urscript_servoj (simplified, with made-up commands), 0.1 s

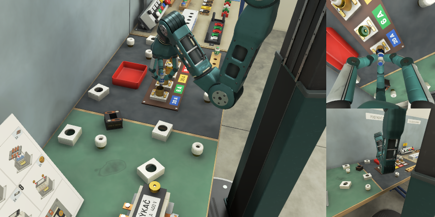R joints 37 0 135 -29 -103 -147, 282 -216 105, 0 0 -100, -10 99 0, 16, tips 0 -17 152, 14 8 152, -14 8 152. Torso joints 667. Base. Camera 423 771 749, -12 -77 -62, -99 10 8
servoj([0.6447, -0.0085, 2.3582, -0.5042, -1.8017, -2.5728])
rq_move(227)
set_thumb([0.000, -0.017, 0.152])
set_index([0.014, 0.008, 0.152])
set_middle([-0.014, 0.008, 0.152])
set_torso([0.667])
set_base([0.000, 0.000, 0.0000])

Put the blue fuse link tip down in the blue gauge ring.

servoj([0.6365, -0.0226, 2.3272, -0.5040, -1.7648, -2.5452])
rq_move(252)
set_thumb([0.000, -0.009, 0.149])
set_index([0.004, 0.002, 0.147])
set_middle([-0.004, 0.002, 0.147])
